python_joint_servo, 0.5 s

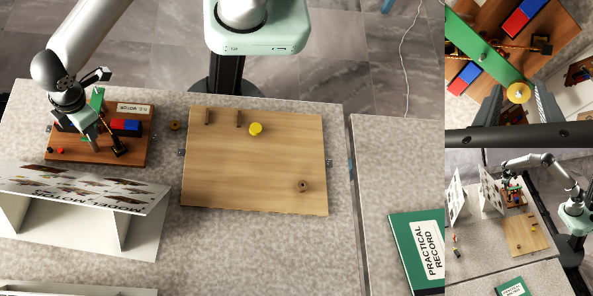R joints 35 39 -12 84 9 59 -3, 469 -405 122, 0 0 -100, 73 69 0, 40. Torso joints 486. Base. Camera 911 -157 923, -43 8 -90, 5 100 6
arm.servo_j([0.615, 0.673, -0.213, 1.461, 0.151, 1.026, -0.047])
arm.gripper.move(0.040)
torso.move(0.486)
base.move(0.000, 0.000, 0.000)

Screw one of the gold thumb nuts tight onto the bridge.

arm.servo_j([0.786, 0.663, 0.046, 1.463, -0.035, 1.017, -1.043])
